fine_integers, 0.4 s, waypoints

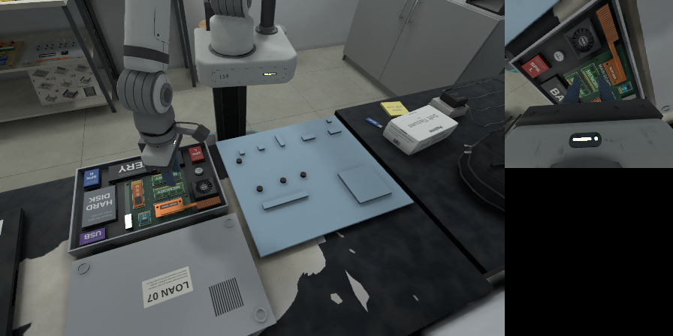R 546 -200 70, 0 0 -100, 97 -23 0, 33. Base. Camera 942 -93 536, -64 13 -76, 17 99 3
54637,-20016,7044,-24590,-19541,90,3287,0,0,0

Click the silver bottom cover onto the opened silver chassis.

64057,-11058,6759,-28593,-12954,7,3287,-1,0,-6
